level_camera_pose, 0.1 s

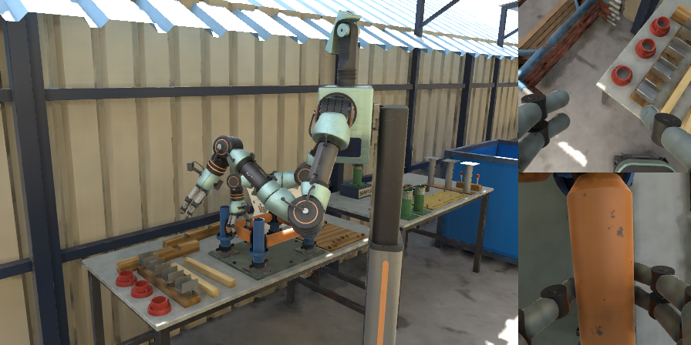R -79 682 1822, 9 99 -12, -75 -1 -66, 40, tips 0 -29 145, 12 28 147, -12 28 147. L -210 410 1309, -51 85 13, 24 0 97, 62, tips 0 40 145, 12 -39 146, -12 -39 146. Base. Camera 827, 0 22 98, 100 -1 0
R480671706509599488425499434040t500500500i500500500m500500500 L447602577449585513524500597062t500500500i500500500m500500500 B500500500

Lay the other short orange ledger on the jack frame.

R481673706509599488425499434025t500529488i500475492m500476492 L448602577449585513524500597062
